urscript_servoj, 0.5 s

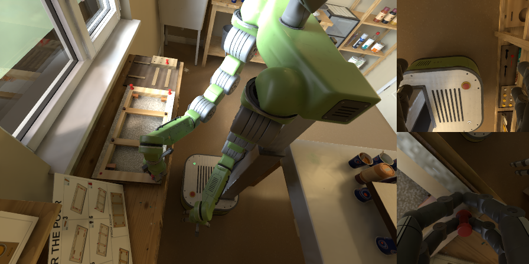R joints -54 16 35 57 129 138 46, 371 213 845, -2 2 -100, -72 70 2, 0, tips 19 -6 146, 18 7 146, -18 14 147, -18 -11 146. L joints 66 -25 -1 97 156 84 -97, 148 349 572, 0 0 -100, 99 -11 0, 126, tips 18 74 147, 18 -74 147, -18 -74 147, -18 74 147. Torso joints 689. Base. Camera 279 508 1636, -9 -57 -82, -99 -5 14
servoj([-0.9418, 0.2772, 0.6179, 0.9901, 2.2524, 2.4057, 0.8067]) # right
rq_move(255) # right
set_thumb([0.019, -0.006, 0.146]) # right
set_index([0.018, 0.007, 0.146]) # right
set_middle([-0.018, 0.014, 0.147]) # right
set_ring([-0.018, -0.011, 0.146]) # right
servoj([1.1501, -0.4355, -0.0185, 1.6956, 2.7159, 1.4712, -1.6884]) # left
rq_move(0) # left
set_thumb([0.018, 0.074, 0.147]) # left
set_index([0.018, -0.074, 0.147]) # left
set_middle([-0.018, -0.074, 0.147]) # left
set_ring([-0.018, 0.074, 0.147]) # left
set_torso([0.689])
set_base([0.000, 0.000, 0.0000])

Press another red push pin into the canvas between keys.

servoj([-0.9407, 0.2882, 0.5727, 0.9908, 2.2885, 2.3538, 0.8422]) # right
set_thumb([0.019, -0.003, 0.145]) # right
set_index([0.018, 0.003, 0.144]) # right
set_middle([-0.018, 0.007, 0.145]) # right
set_ring([-0.018, -0.005, 0.144]) # right
servoj([1.1483, -0.4345, -0.0182, 1.6950, 2.7147, 1.4731, -1.6873]) # left
set_base([0.000, 0.000, 0.0002])
